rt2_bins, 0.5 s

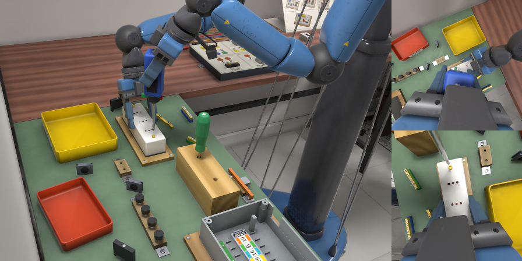R 539 -7 55, -7 41 -91, 99 14 -1, 55. L 538 68 238, 45 -23 -87, -45 -89 0, 46. Base. Camera 738 907 684, -30 -76 -57, -95 31 8

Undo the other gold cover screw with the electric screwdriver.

0 128 128 128 128 128 128 131 128 128 113 128 128 128 157 128 128 128
